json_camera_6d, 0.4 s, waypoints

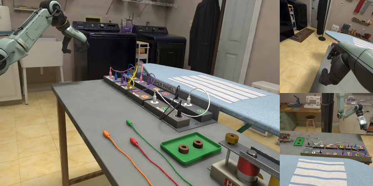R -341 -208 1121, -23 79 57, 86 -10 49, 26, tips 22 25 128, 22 87 130, 8 52 89, -13 48 80. Base. Camera 329, 6 -95 -31
{"arm": {"position": [-0.341, -0.208, 1.121], "rotation": [-0.449, -0.602, 0.660, 0.864, -0.104, 0.493], "gripper": 0.026, "thumb": [0.022, 0.025, 0.128], "index": [0.022, 0.087, 0.130], "middle": [0.008, 0.052, 0.089], "ring": [-0.013, 0.048, 0.080]}, "base": [0.000, 0.000, 0.000]}

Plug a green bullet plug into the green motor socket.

{"arm": {"position": [-0.341, -0.208, 1.121], "rotation": [-0.449, -0.602, 0.660, 0.864, -0.104, 0.493], "gripper": 0.025, "thumb": [0.022, 0.025, 0.128], "index": [0.022, 0.087, 0.130], "middle": [0.008, 0.052, 0.090], "ring": [-0.013, 0.048, 0.080]}, "base": [0.000, 0.000, -0.214]}
